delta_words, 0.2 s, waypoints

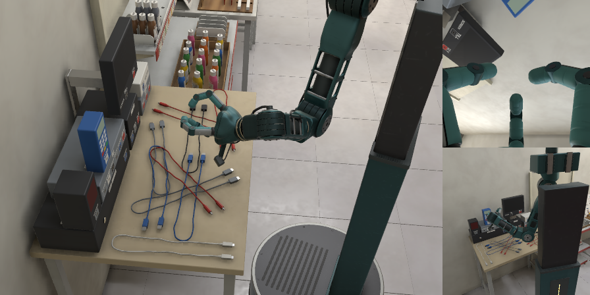R -80 847 1014, -92 -2 39, -11 -94 -32, 43, tips 0 -36 143, 23 13 137, -23 13 137. Base. Camera 1220, 1 69 72, 100 -1 0

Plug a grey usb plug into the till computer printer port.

R left 16 down 35 away 11 tipaway 16 ccw 6 tipright 11 close 15t500510494i495497500m505497500
